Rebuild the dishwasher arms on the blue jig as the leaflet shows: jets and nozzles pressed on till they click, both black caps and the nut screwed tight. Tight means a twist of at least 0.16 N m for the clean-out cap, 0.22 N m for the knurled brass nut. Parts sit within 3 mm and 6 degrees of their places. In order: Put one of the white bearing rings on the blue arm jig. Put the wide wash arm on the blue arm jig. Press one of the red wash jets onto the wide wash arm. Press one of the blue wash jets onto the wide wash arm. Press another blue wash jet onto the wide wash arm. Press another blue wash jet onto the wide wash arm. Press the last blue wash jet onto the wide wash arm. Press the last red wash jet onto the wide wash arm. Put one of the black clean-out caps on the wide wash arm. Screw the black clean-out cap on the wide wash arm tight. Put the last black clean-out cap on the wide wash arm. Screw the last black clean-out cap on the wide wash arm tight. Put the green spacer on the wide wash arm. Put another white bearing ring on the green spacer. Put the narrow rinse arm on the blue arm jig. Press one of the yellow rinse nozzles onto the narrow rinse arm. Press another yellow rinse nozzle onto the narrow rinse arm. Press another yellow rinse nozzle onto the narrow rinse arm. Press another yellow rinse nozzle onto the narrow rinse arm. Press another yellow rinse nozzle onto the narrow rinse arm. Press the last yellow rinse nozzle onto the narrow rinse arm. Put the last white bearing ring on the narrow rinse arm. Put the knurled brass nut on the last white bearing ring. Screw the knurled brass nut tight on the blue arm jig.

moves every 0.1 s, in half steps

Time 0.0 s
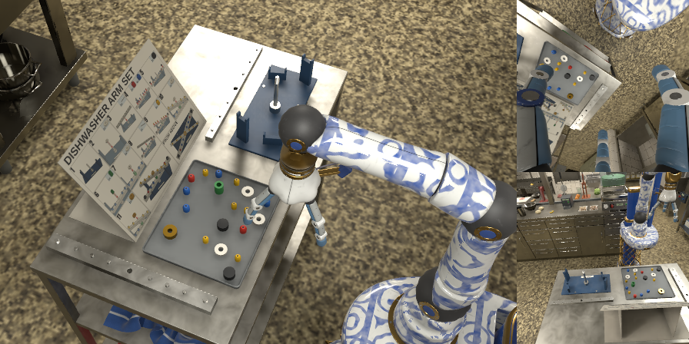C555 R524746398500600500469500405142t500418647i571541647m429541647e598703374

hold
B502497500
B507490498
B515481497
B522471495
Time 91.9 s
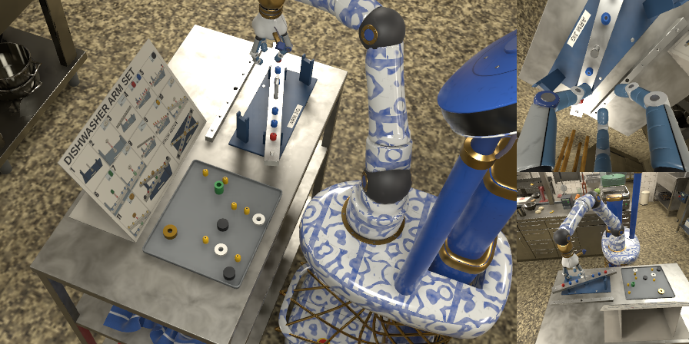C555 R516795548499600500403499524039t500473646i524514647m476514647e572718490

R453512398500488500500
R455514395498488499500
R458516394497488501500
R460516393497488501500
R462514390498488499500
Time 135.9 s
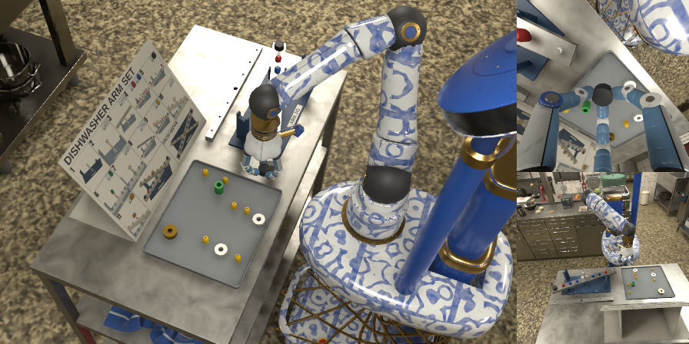C555 R513809467500600500488500401021t500478646i518511645m489506645e584719493

R514490536500462500500
R513492538500464500500
R514492539501464498500
R513490540503462499500
R513492540502462501500
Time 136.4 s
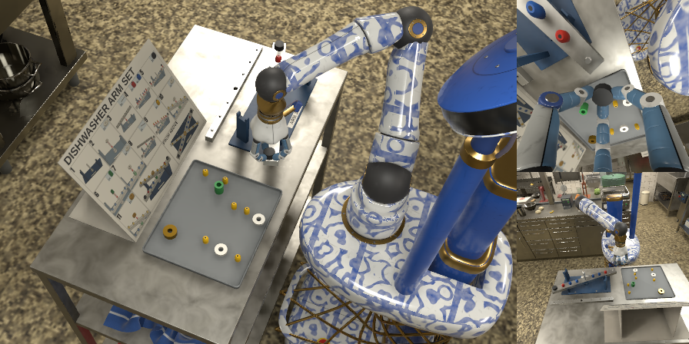C555 R516806477500600500523500403021t500478646i518511645m489506645e591727502

R516494544500464500500
R516496544500466500500i478482484m519486486
R513502538500472500500
R509508528503480499500
R504506516503490499500t500519491i482485488m515488490
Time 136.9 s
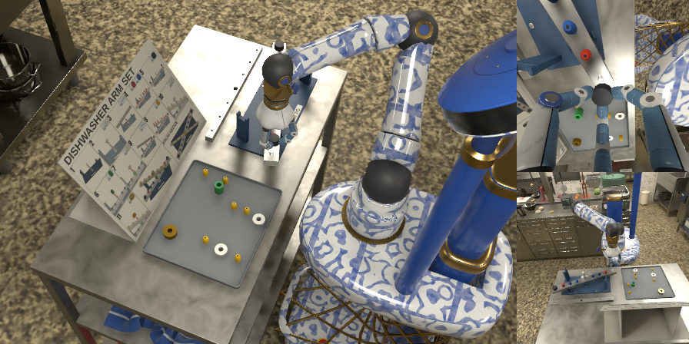C555 R520806487500600500547500412021t500477646i518510645m489506645e597735509

Rt500516493i485487491m511491493
hold
hold
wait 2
R501500498
hold
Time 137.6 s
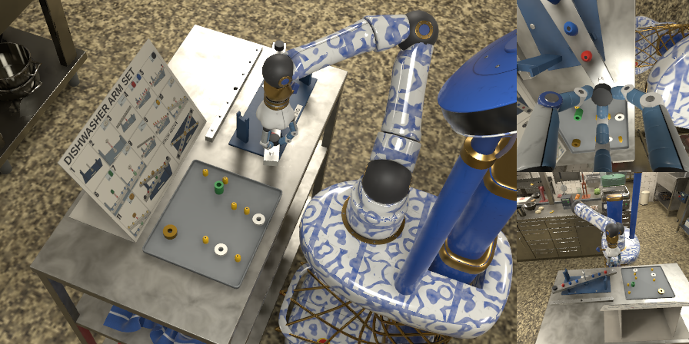C555 R520807486500600500547500412022t500477646i518510645m488506645e597735509

hold
R498502499
R496512500
R493522500
R495528501
R497528501
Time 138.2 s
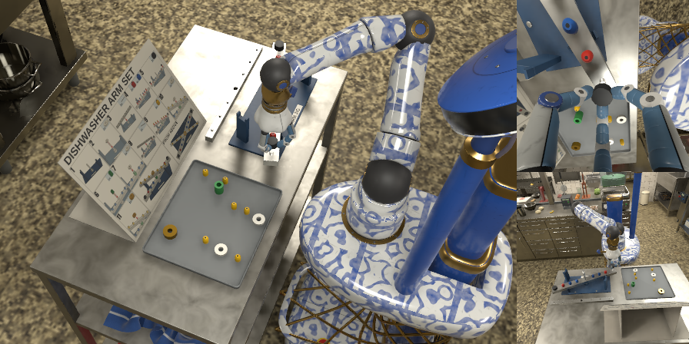C555 R519810487500600500547500412022t500477646i518510645m488506645e595736510

R500528500
R500526500m511491493
R500522500t500517492i486487491
R500516500
R500514500
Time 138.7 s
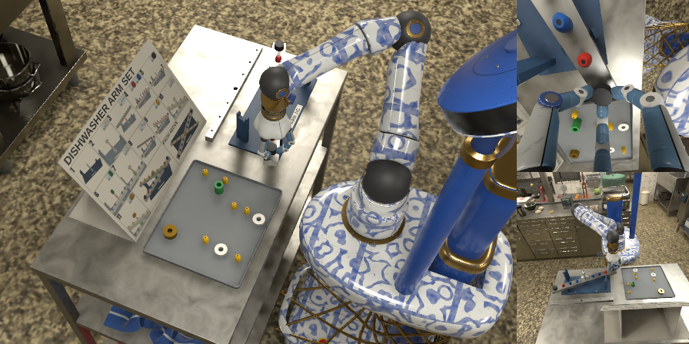C555 R519817487500600500547500412022t500477646i518510645m488506645e594737511

R500512500
R500508500
hold
Rt500519491i483485489m513489491
Rt500517493i484486490m512490493
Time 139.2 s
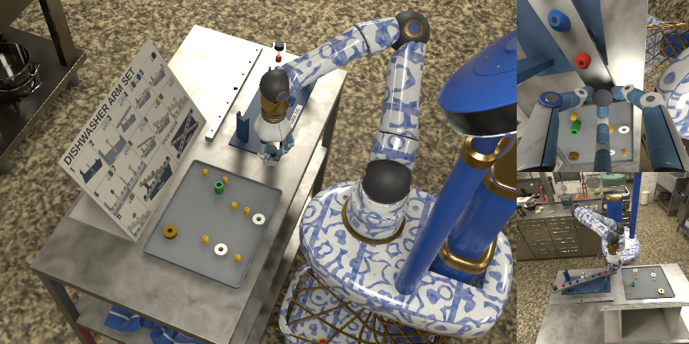C555 R519819487500600500547500412022t500478645i518511645m488506646e593738511

R500500500500506500500t500519491i481484487m515488490
R499500502498544499500t500521490i478483485m517486488
R499500502498584499500t500519491i480484487m515487490
R498500503498604499500t501517492i483486489m511488492
R499500502498610499500t501518491i480485487m514487490e491450453
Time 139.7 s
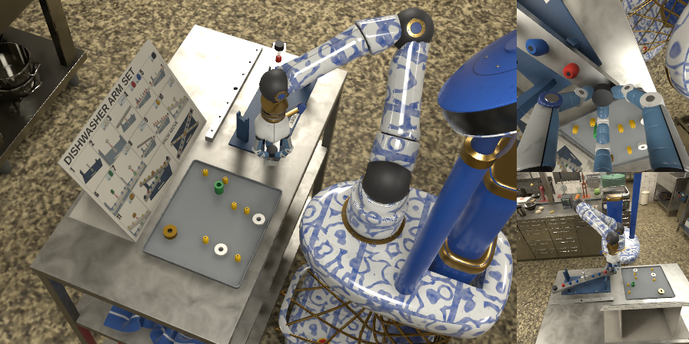C555 R518819487500600500499500400022t500478646i519510646m489507646e593730505

R497500501499610497500t501521490i478484485m516486488
R497500501499608497500t501522489i476483484m517485487
R499500502498608499500e486454445
R500500500500610500500
R500500500500610500500
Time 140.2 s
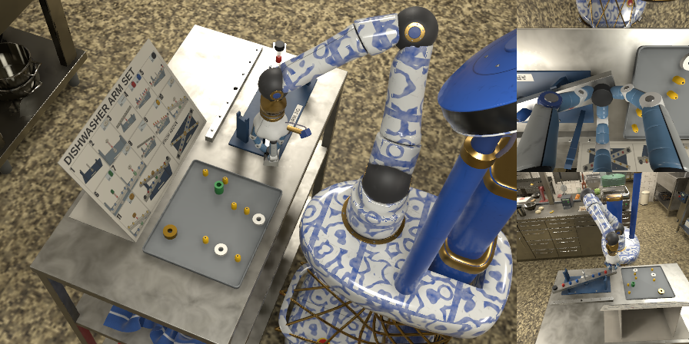C555 R518819488500600501415501448021t500477646i518510645m489506645e589717490

R498500499497608501500e480466442
R498500499497608501500
R499500497497610501500i479484485m518487488
R498500496500610500500e473474443
R497500498500608500500
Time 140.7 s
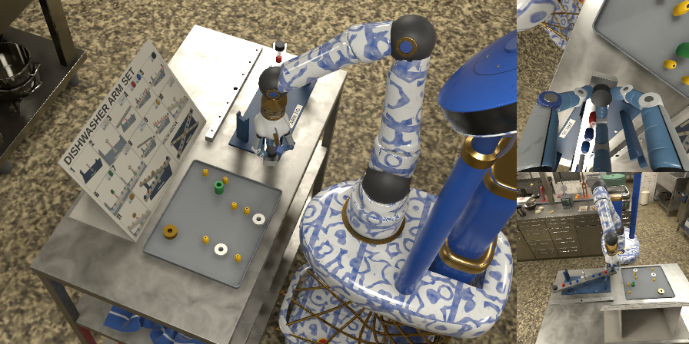C555 R519819489501600500410501544022t500477646i516510645m487505646e582709474

R497500498499608502500
R494500499499610502500e480488458
R494500499499610502500
R493500500502608501500m521488487
R492500502502610501500e490496482
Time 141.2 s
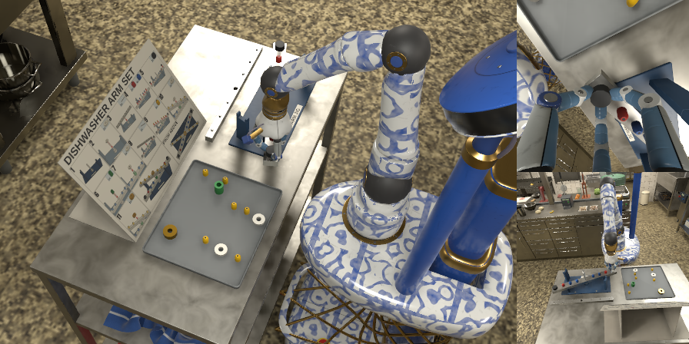C555 R520819489501600499478501598022t500476646i515510645m486504646e577706463

R492500502502610501500
R491500504501608503500i483482486m522489486
R491500504502610501500
R491500507502610501500t500521490i480486486m527489482
R492500509502610501500
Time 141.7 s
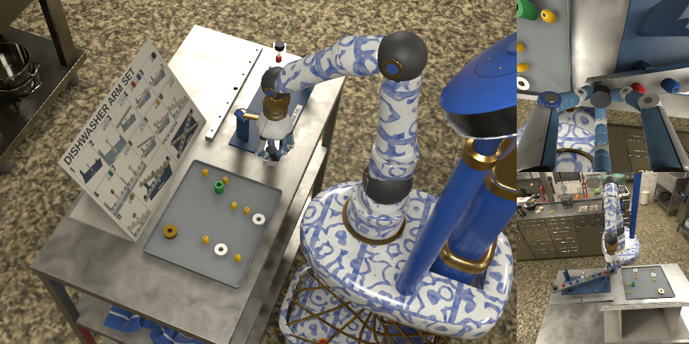C555 R520819488501600499577500564022t500477646i514511645m485505646e574705459

R492500509502610501500
R495500509503608499500t500516493i486488490m521491487
R497500510503610499500t500505498i496495497m508496496
R498500511503604499500t500499500i502499500m501500500
R498500511503564499500t500498500m501500500
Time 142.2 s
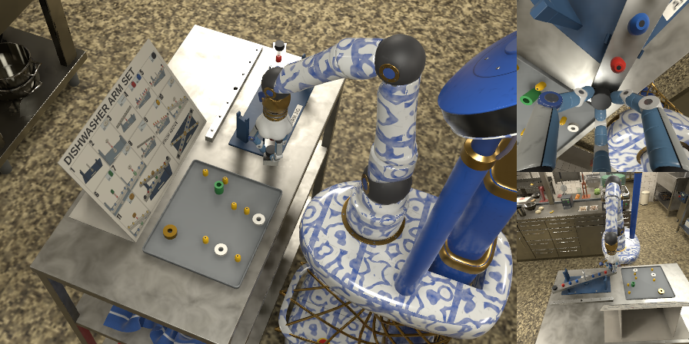C555 R520819488500600499596500471025t500477646i512514645m481507647e573705457

R498500508503516499500t500497500i503499500m502499499
R498500503502460501500t500496500i503500500m503497498
R497502501500414500500i503501500
R499502502500392500500t500499500
R500502500500388500500t500502500m506498497
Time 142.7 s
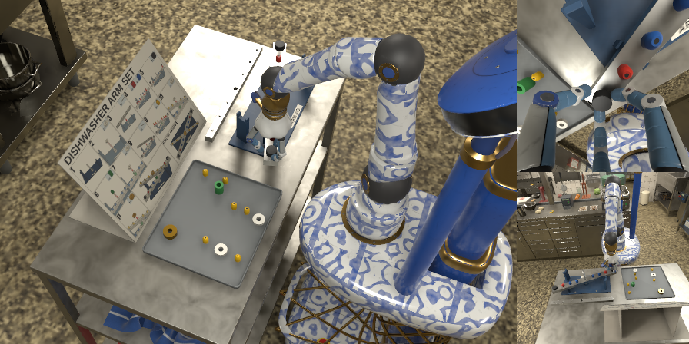C555 R519819489500600500599500510033t500473646i516514645m476507648e573705457

R501500498500388500500m508499497
R498500499500388500500m509500497e505502512
R498500499500386500500
R500500500500386500500m509501498
R499500497500386500500
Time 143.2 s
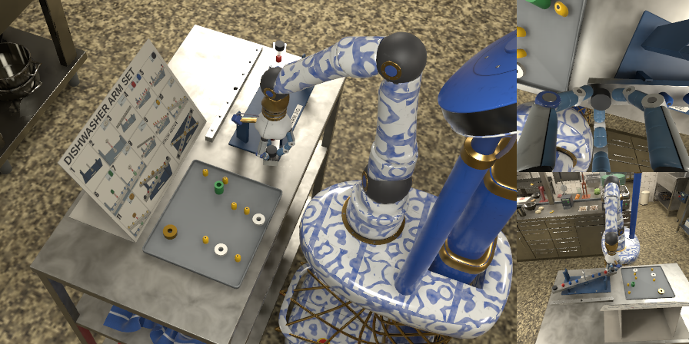C555 R519819488500600500546500589030t500475645i517514645m479506646e574705458

R498500499500388500500m508501498
R498500499498388499500m508501498e507502516
R498500499498388499500
R500500500500386500500
R499500497500386500500e510502515
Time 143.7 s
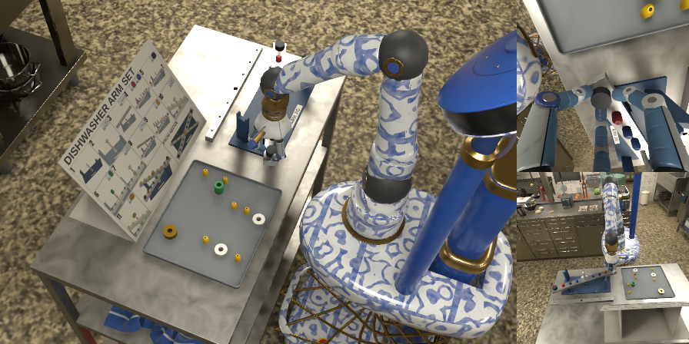C555 R519819488500600500459500591028t500475646i517514645m482507646e576705460

R499500497500388500500
R499500497498386499500
R501500498498386499500e515504530
R501500498500388500500m504501499
R501500498499388502500e525512545
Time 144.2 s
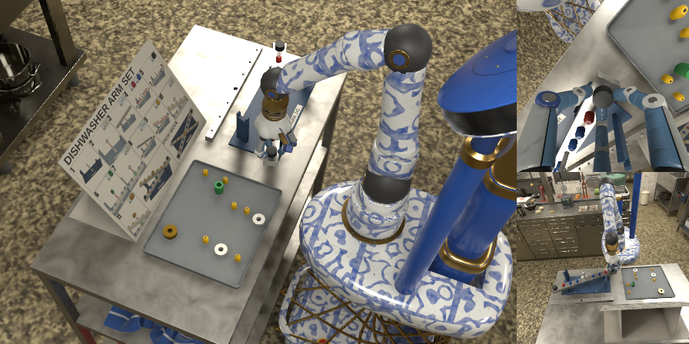C555 R519819488500600500400500504027t500475646i517515645m484508645e579706466

R499498497500388500500m502500499
R500498500500390500500m501499499
R501500498500392500500m500499500
R503500499500392500500m499500500e532534572
R502500501500392500500i500498500
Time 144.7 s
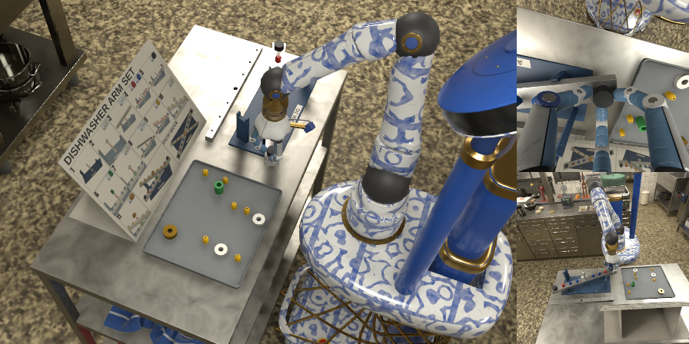C555 R519819488500600500444500417028t500475646i517515645m483507646e587712481

R500500500500390500500m499500500
R500500500500392500500t500500501i505496501m500503501
R500500500500392500500t500503501m500503501
R500500500500398500500
R500502500500436500500t500504500i501499500m500501500
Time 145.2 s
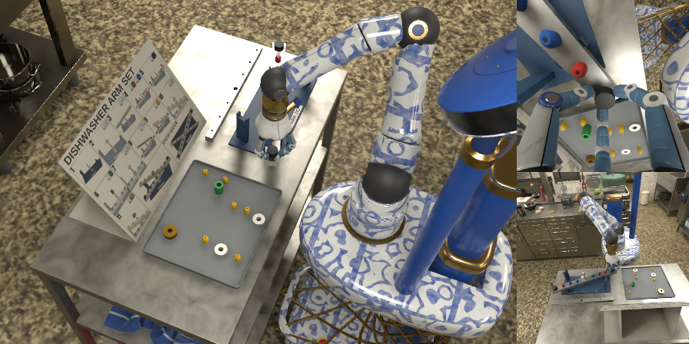C555 R519819488500600500537500407030t500477647i522513646m482510647e593724499

Rt500505500
R500500500500496500500t500505500
R500500500t500505500
Rt500501500m501500500
Rt500506497i492495497m509495496
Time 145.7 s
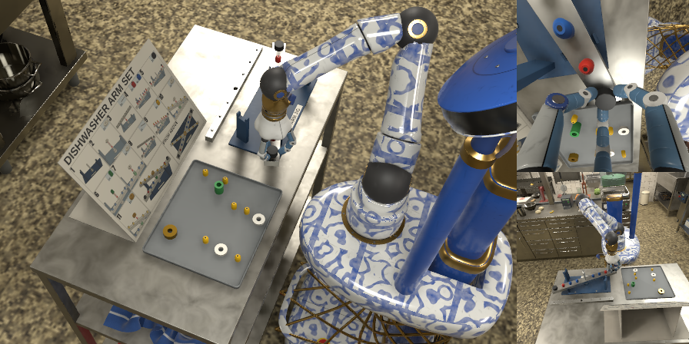C555 R519819488500600500548500412027t500482647i522513646m482510647e593726500

R501500498500508500500t500509495i487493495m513492494
R500500500500546500500i489494495m512493494
R500498500500586500500t500510495i487493494m514492493
R500498500500604500500t500512494i484492493m516491491
R501500498500608500500t500515493i481491491m518490490
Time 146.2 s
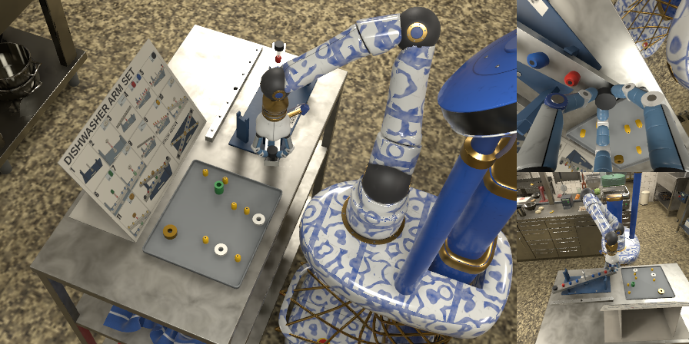C555 R519819488500600500488500401022t500483646i520510645m485509646e591719492

R501498498500608500500t500517491i479490489m519488488
R499498497500610500500t500519490i477489487m522487486
R499498497500610500500t500520489i476488486m523487485
R499498497498608499500
R499498497498608499500
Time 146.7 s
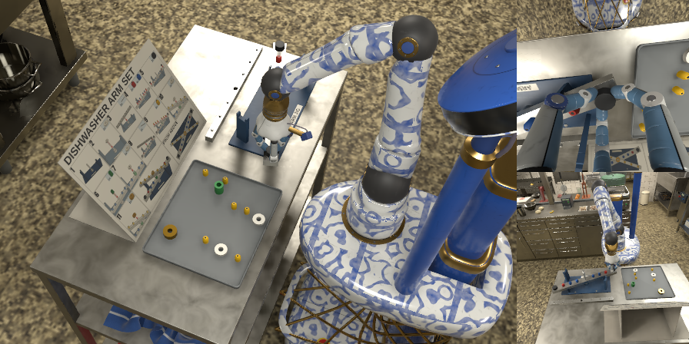C555 R520819488500600500410500457021t500483646i519510645m484507646e584709474

R498498499500608500500
R497498498500608500500
R496498500500608500500
R496498500500608500500e485496478
R496498500500610500500
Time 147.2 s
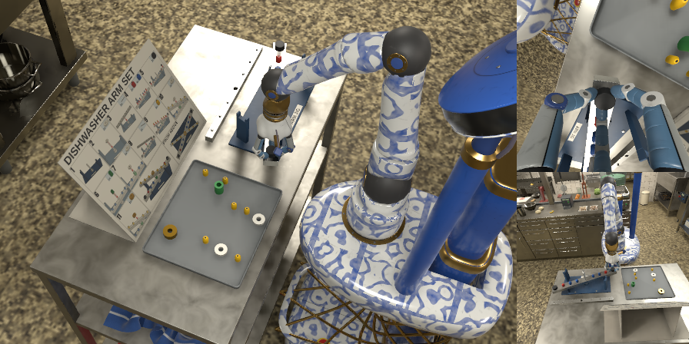C555 R520819488501600500415500553021t500483646i520510645m485507645e577705463

R495500501500608500500
R495500501500608500500
R494498503500608500500
R495498504502608501500
R495500504502610501500
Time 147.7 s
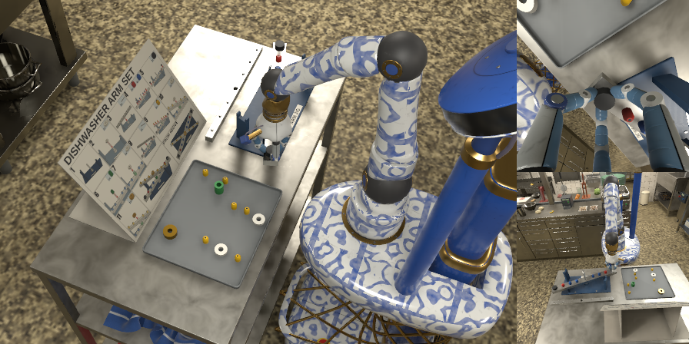C555 R520819487501600500488500599021t500483646i519510645m484506645e575705459

R495500504502610501500t500520489i478488487m523490486
R497500505500608500500
R497500505500608500500
R497500505500608500500
R499498506502608501500e502500501
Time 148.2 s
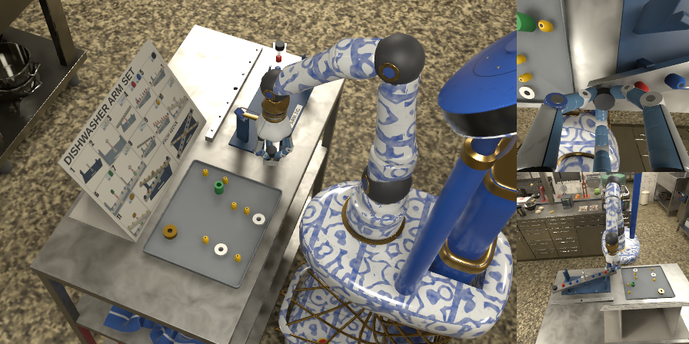C555 R519819487500600499583500556022t500483646i519510645m484507645e573705457

R499500506501608498500
R500500507501608498500t500516492i483490491m519492490
R501500505501602498500t500505498i494496498m507497497
R501498505500594500500t500499500i501499500m501500500
R501498505500568500500t500498500i502500500m500500499
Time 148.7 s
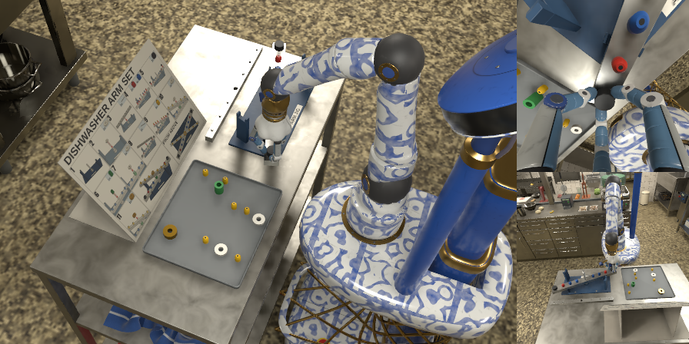C555 R519819488500600499595500468025t500481646i519511646m481508647e573705457

R501498503501532498500t500498500m500500499
R501500503501480498500t500498500i502501500m500500499
R500500500500428500500t500494500i504503500m497502499
R500498500500400500500t500494500m497504500
R500498500500392500500i502502501m498505500
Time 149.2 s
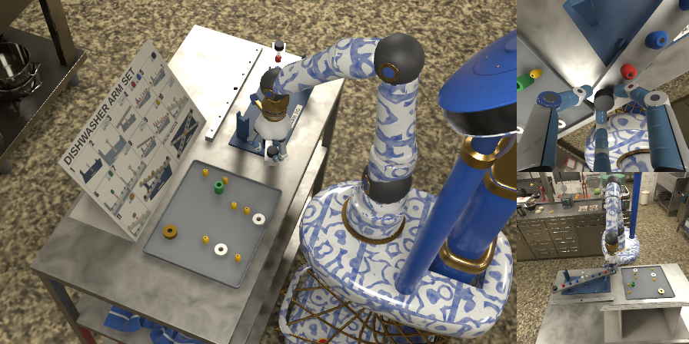C555 R519819488500600500599500513036t500474646i523513646m477511646e573704457

R500500500499390502500m499505500
R500500500499390502500t500499500m500502500
R500500500500392500500
R500500500500390500500m500499500
R500500500500390500500
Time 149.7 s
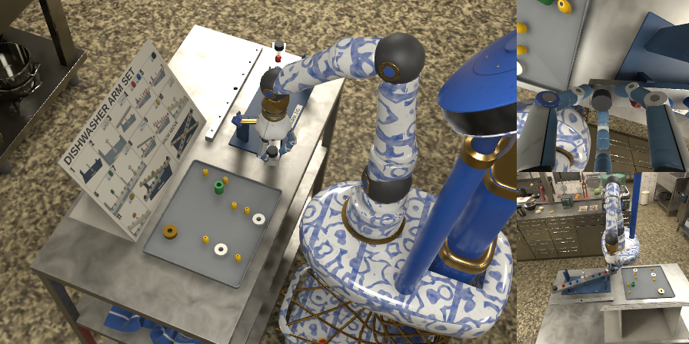C555 R519819488500600500542500591039t500473646i524514647m477514646e573705457

R500500500500392500500
R502500501500390500500
R500498500499390502500
R500498500499392502500
R500500500500392500500
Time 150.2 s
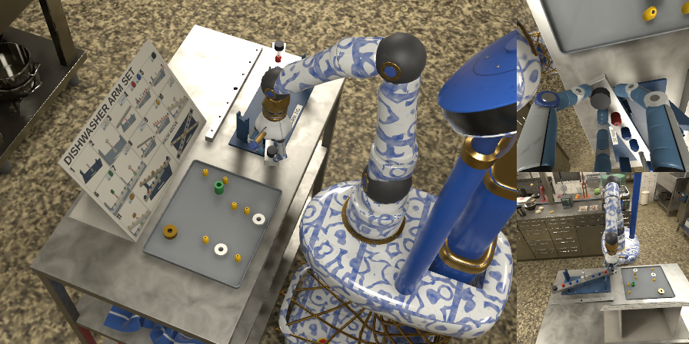C555 R519819488500600500447500585038t500473646i524514647m476513646e574704457

R500500500500390500500e506502513
R500500500500390500500
R500498500500392500500
R500498500500392500500
R500500500500390500500
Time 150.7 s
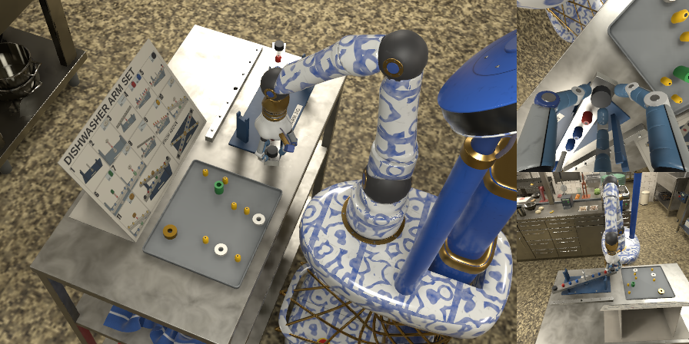C555 R519819488500600500400500501038t500473646i524514647m476513646e575705460

R500500500500392500500
R500500500500392500500e512504519
R500498500500392500500
R502498501500390500500
R500500500500390500500e520508533
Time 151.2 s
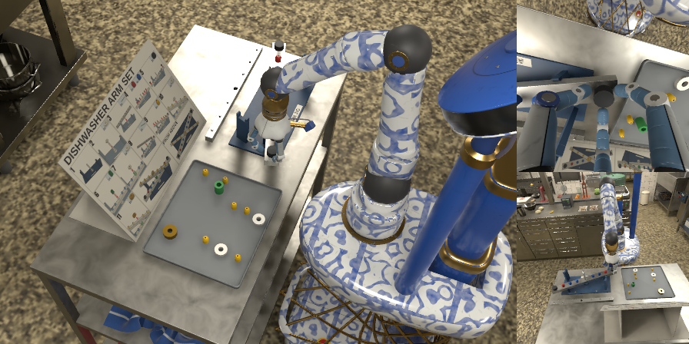C555 R519819488500600500446500416038t500473646i524514647m476513646e578706464

R500500500499392502500
R500500500499392502500
R501500498500390500500t500505500i496498500m504498500
R500500500502392501500
R500500500502420501500t500505500i496498500
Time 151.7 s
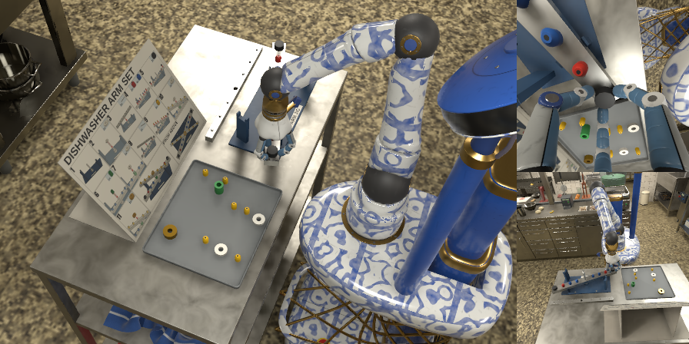C555 R519819488500600500539500408031t500477646i521512647m479512646e585710477

R500500500500462500500t500505500i496497500m504498500
Rt500505500i496497500m504498500
Rt500505500i500499500m504498500
Rt500504498i493496497m506497498
Rt500512494i483490491m516491492
Rt500519489i474485483m524486484
